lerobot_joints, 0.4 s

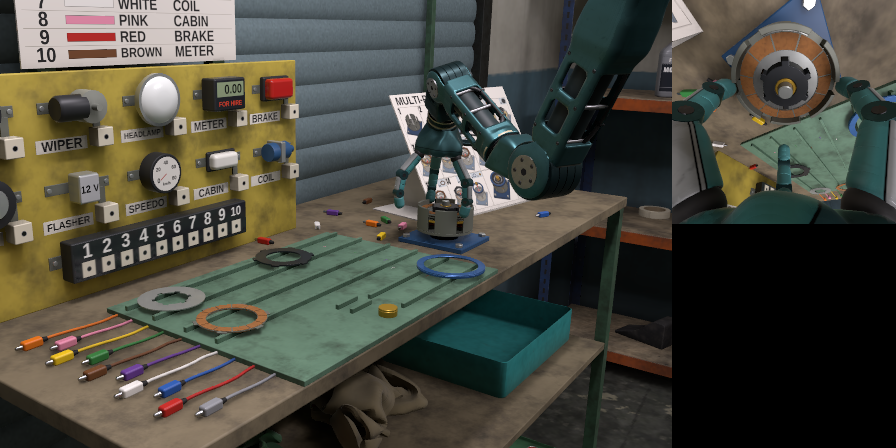R joints 21 18 106 -19 -91 -145, 477 -177 83, 6 10 -99, -49 87 6, 122, tips 0 -69 152, 63 36 153, -57 33 153. Torso joints 728. Base. Camera -205 1055 414, 57 -78 -26, -80 -60 1
{"j1.pos": 21.4, "j2.pos": 18.0, "j3.pos": 106.0, "j4.pos": -18.7, "j5.pos": -91.3, "j6.pos": -144.5, "grip.pos": 83, "thumb_x.pos": 0.0, "thumb_y.pos": -68.6, "thumb_z.pos": 152.5, "index_x.pos": 63.1, "index_y.pos": 36.4, "index_z.pos": 153.1, "middle_x.pos": -57.5, "middle_y.pos": 33.2, "middle_z.pos": 152.5, "t1.pos": 728.1, "forward.pos": 0.0, "left.pos": 0.0, "turn_left.pos": 0.0}

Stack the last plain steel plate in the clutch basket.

{"j1.pos": 19.1, "j2.pos": 19.3, "j3.pos": 109.5, "j4.pos": -19.1, "j5.pos": -96.0, "j6.pos": -146.5, "grip.pos": 63, "thumb_x.pos": 0.0, "thumb_y.pos": -59.5, "thumb_z.pos": 152.6, "index_x.pos": 46.3, "index_y.pos": 27.1, "index_z.pos": 152.4, "middle_x.pos": -41.5, "middle_y.pos": 23.7, "middle_z.pos": 152.5, "t1.pos": 728.1, "forward.pos": 0.0, "left.pos": 0.0, "turn_left.pos": 0.0}
